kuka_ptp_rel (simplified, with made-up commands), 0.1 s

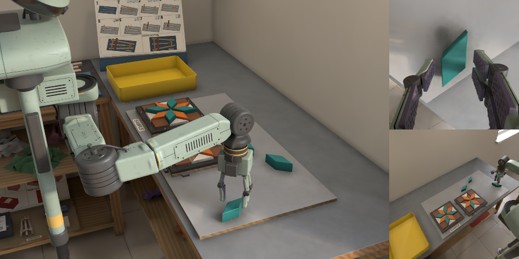R joints 96 95 -81 105 -83 97 -41, 580 -337 73, 0 0 -100, 77 -64 0, 52. Torso joints 618. Base. Camera 108 -1287 886, 31 81 -49, 93 -36 -1

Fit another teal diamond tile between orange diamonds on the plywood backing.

PTP_REL {A1 -0.27, A2 -0.06, A3 -0.50, A4 -0.24, A5 -0.31, A6 0.02, A7 -0.04}
GRIP(42.2)
